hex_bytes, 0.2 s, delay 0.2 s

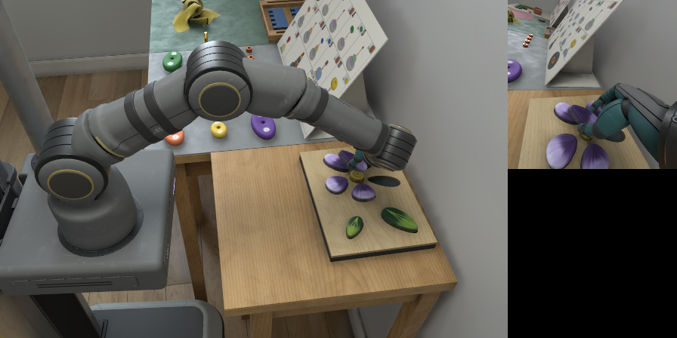R 210 703 683, -34 91 23, 56 0 83, 14, tips 13 20 105, 12 55 105, 6 37 53. Base. Camera 778, 0 73 68, 100 0 0

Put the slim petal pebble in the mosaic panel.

72183F7FB83468F72FFEA800800800800800800800800800800800800
